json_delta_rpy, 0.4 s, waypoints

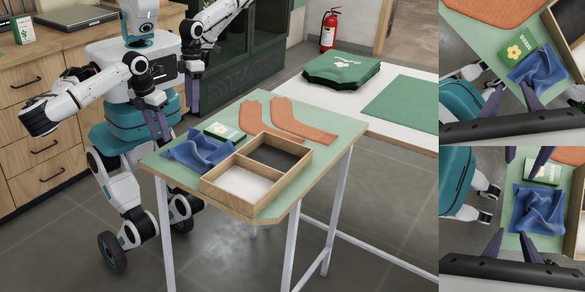R 333 -106 76, 7 19 -98, 98 18 10, 45. L 298 50 114, 9 -11 -99, 94 -32 12, 51. Base. Camera 1333 -694 777, -64 54 -55, 64 76 -1

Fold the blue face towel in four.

{"right": {"position": {"x": 0.3, "y": -0.6, "z": 0.2}, "rotation": {"roll": 0.0, "pitch": 0.2, "yaw": -0.3}, "grip": 0.27}, "left": {"position": {"x": -0.8, "y": -1.4, "z": -31.1}, "rotation": {"roll": -4.6, "pitch": 2.2, "yaw": 24.8}, "grip": 0.27}, "base": {"forward": -0.4, "left": 0.1, "turn_left": 0.0}}
